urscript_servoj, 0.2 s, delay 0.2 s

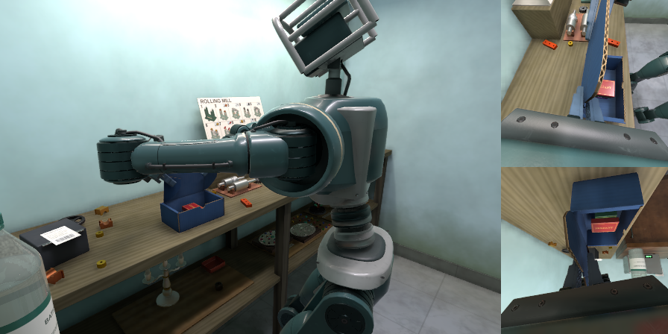R joints 87 52 -96 113 -94 33 -17, 493 -69 154, 37 68 -63, -93 31 -21, 12. L joints 88 34 -96 76 133 -61 -86, 535 54 144, -9 -71 -70, -93 32 -21, 7. Torso joints 408. Base. Camera -123 724 449, 45 -85 -27, -88 -47 0
servoj([1.5252, 0.9139, -1.6721, 1.9738, -1.6342, 0.5673, -0.2885]) # right
rq_move(227) # right
servoj([1.5437, 0.5937, -1.6682, 1.3239, 2.3144, -1.0635, -1.4943]) # left
rq_move(240) # left
set_torso([0.408])
set_base([0.000, 0.000, 0.0000])

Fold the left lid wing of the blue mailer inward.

servoj([1.5371, 0.9475, -1.6617, 1.9984, -1.6079, 0.5820, -0.3052]) # right
rq_move(208) # right
servoj([1.5432, 0.5979, -1.6689, 1.3327, 2.3121, -1.0515, -1.4893]) # left
rq_move(255) # left
set_base([0.000, 0.000, -0.0001])
